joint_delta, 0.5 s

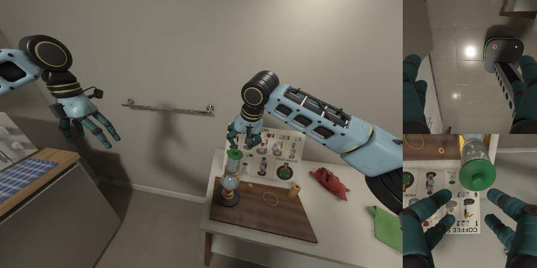R joints 98 20 -75 82 78 -98 -29, 563 -49 1171, 34 2 -94, 1 100 2, 41, tips 18 -29 132, 19 28 131, -19 28 131, -19 -28 131. L joints 160 70 -135 96 113 -110 112, 403 408 1230, 0 0 -100, 0 -100 0, 112, tips 19 66 131, 19 -66 131, -19 -66 131, -19 66 131. Torso joints 749. Base. Camera 141 20 1469, 81 16 -56, 20 -98 0

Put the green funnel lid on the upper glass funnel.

R496729554792584444567571t500463500i500538500m500538500r500462500 L499500500499499500499500 B500500500
